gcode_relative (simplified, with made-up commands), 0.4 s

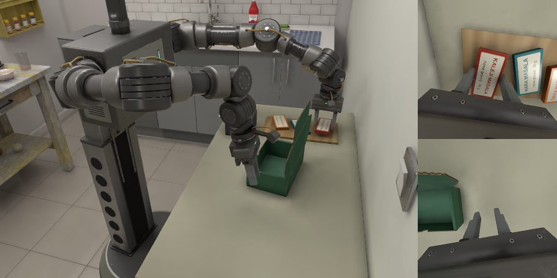R 586 -158 136, 24 0 -97, 17 -98 4, 30. L 683 385 37, 0 0 -100, -100 -5 0, 54. Base. Camera 837 -858 734, -41 74 -53, 89 46 -5

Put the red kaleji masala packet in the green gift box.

T2 G91 G1 X-20.4 Y-26.5 Z68.1 A0.0 B0.0 C0.0 S51.1
